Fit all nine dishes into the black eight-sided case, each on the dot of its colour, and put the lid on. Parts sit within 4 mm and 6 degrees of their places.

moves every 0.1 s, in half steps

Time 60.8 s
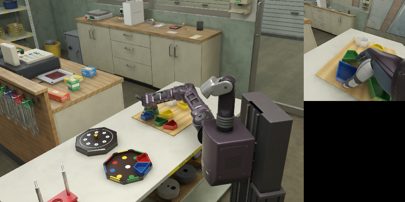C527 R484736675465587534565496576049t512497605i512582606m505536562r491534555l482533550e541677612

R484536509
R488526508
R494518505
R497510503
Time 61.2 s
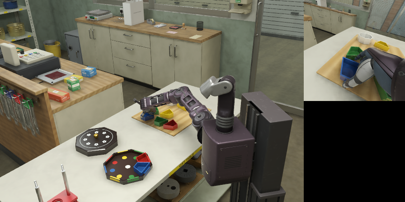C527 R481742677465587534565496576049t512497605i512582606m505536562r491534555l482533550e535681611

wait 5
R501498497
hold
hold
R501498497t500511500i500489500
hold
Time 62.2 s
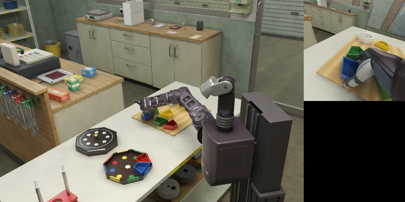C527 R481743677465587534565496576046t512499605i512579606m505536562r491534555l482533550e535681611

Rt500510500i500490500
Rt500498500i500502500
Rt501505500i501495500m500500499r500500499l500500499
Rt501513500i501487500m500500497r500500497l501500498
Rt501517499i501484499
Rt501518499i501483499m500500497l501501498
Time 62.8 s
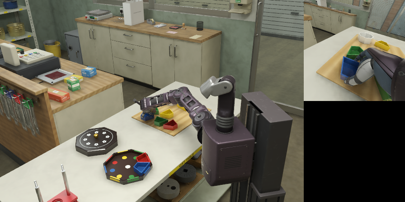C527 R481743677465587534565496576037t512506605i513573606m505536560r491534553l482533549e535681611

R501492497t501519498i502482498m500500497r500500498l501500498
R501478497r500500498
R501458497t501518498m500500497r500500498l500500498
R500440496500498500500
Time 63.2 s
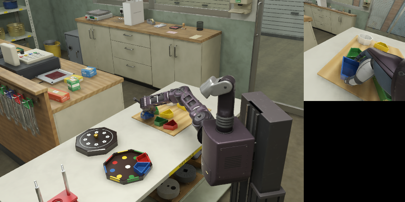C527 R481739677465587534565496576036t512506605i513572606m505536557r492534551l483533546e536680611

R498434490500494500500m500500497r500500498l500500498
R495442480500488500500
R489460467502482499500
R486480456502474499500m500501499r500501498l500501499e533490505
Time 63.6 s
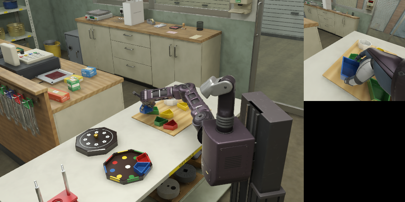C527 R480728674463587532559496580036t512506605i513572606m505536554r492533549l482533544e542676612

R483494444500468500500e535492504
R482498438498462501500
R480498432500460500500
R477500431500460500500
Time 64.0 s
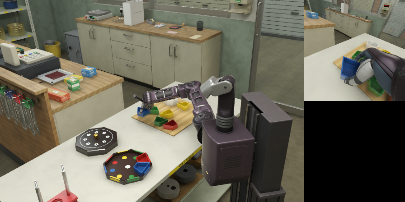C527 R476727661456587521537496593036t512506605i513572606m505537553r492534548l482534544e550673613

R478500433500460500500
R478500433498458501500
R478498433498458501500
R478498433499458498500
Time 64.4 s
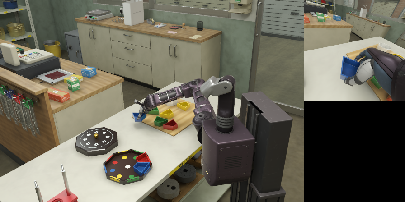C527 R472727649452587509512496599036t512506605i513572606m505537553r492534548l482534544e555671612

R478498433499460498500t502519498i500483498m500501499r500501499l500501499
R477498431500460500500
R478498433500460500500
R478498433500458500500
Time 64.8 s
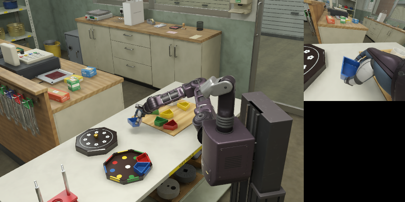C527 R467727633452588494480496598037t513506605i512573605m505538552r492535547l482535543e557670612

R476500434498458501500
R475500432498458501500
R475498432500460500500
R477498431500458500500
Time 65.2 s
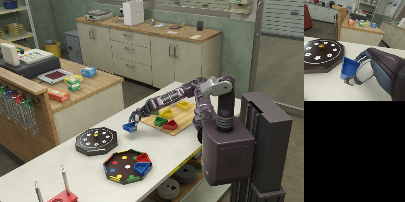C527 R462727619456588480452496588037t513506605i512573605m505538552r492535547l482535543e557669612

R478500433500460500500
R475500432500460500500
R475500432500460500500
R475498432498458501500
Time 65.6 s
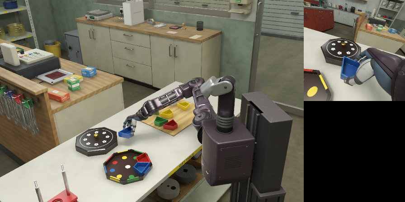C527 R457728605464588468429496570037t513506605i512573605m505538552r492535547l482535543e553669612

R475498432498458501500t500518499i502482499r499501500e474514501
R475498432500460500500e474514501
R475498430500460500500
R477500431500460500500
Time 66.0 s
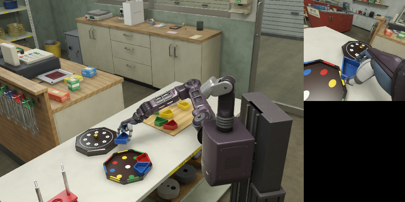C527 R452727591475588459412497547037t512506605i512573605m505538552r491536547l482535543e548671612

R475500432500458500500
R475500430500458500500
R474498428500458500500
R476498429500458500500
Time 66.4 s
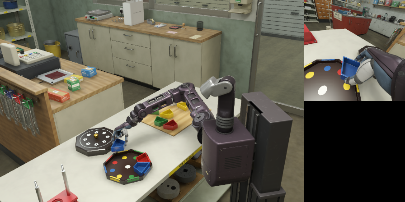C527 R448728577488587453402497520037t512506605i512573605m505538552r491536547l482535543e539676612

R476498429500460500500
R476500429500460500500
R477500436500462500500
R481502445501468502500
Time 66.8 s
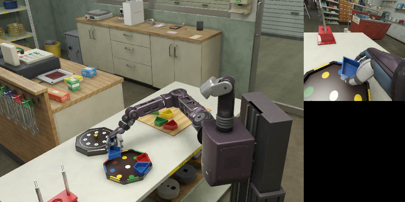C527 R444728565501587451400498494037t512506605i512573605m505538552r491536547l482535543e528683609

R485506454501474502500
R488514459500476500500
R489518466500480500500
R491520476500486500500
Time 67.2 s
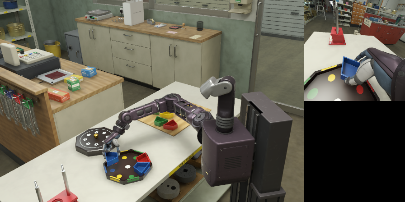C527 R441730556510587452403497475037t512506605i512573605m505538552r491536547l482535543e520688606

R497516484500492500500
hold
hold
hold
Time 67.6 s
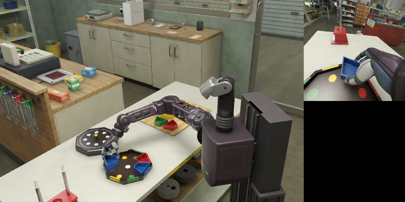C527 R440733553512587453405497470037t512506605i512573605m505538552r491536547l482535543e519689605

hold
R503510501
R503522503e500498500
R503532503499500498500
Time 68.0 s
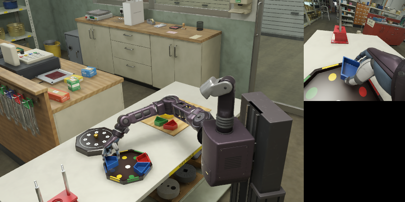C527 R440734554512587453405497470037t512506605i512573605m505538552r491536547l482535543e519689605

R502534499
R499534498
R497526497
R497520497
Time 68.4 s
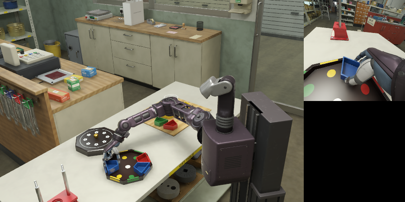C527 R440742554513587452405498470037t512506605i512573605m505538552r491536547l482535543e518691604

R498512496
hold
R501500497
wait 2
Rt501509500i501491500
Rt500499500i500499500
R501498497t500498500i500502500
R501496497t500496500i500504500
